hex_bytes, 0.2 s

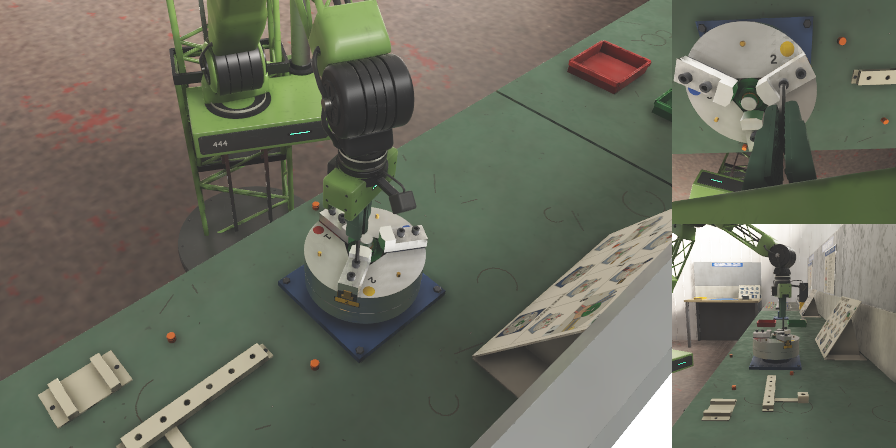R 46 639 596, 0 100 0, -58 0 -81, 5. Base. Camera 838, 2 72 70, 100 -2 0

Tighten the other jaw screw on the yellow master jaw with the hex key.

80080080080180241BFFF800800800
